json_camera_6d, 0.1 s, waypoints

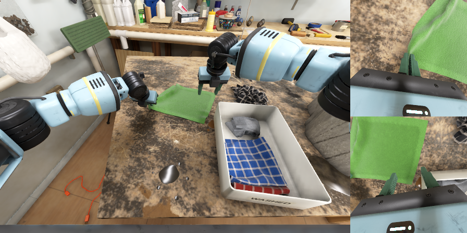R 147 -112 592, 0 49 87, 100 0 0, 64. L -127 -67 674, 10 22 97, 98 15 -13, 4. Base. Head 0 47. Camera 485, 0 -68 -73
{"right": {"position": [0.147, -0.112, 0.592], "rotation": [-0.006, -0.874, 0.485, 1.000, -0.005, 0.003], "gripper": 0.064}, "left": {"position": [-0.127, -0.067, 0.674], "rotation": [0.171, -0.964, 0.201, 0.980, 0.147, -0.131], "gripper": 0.004}, "base": [0.000, 0.000, 0.000], "head": [0.000, 0.821]}

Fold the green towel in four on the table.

{"right": {"position": [0.124, -0.102, 0.592], "rotation": [-0.004, -0.870, 0.494, 1.000, -0.003, 0.004], "gripper": 0.064}, "left": {"position": [-0.167, -0.062, 0.668], "rotation": [0.175, -0.965, 0.195, 0.980, 0.151, -0.133], "gripper": 0.001}, "base": [0.000, 0.000, 0.000], "head": [0.000, 0.823]}
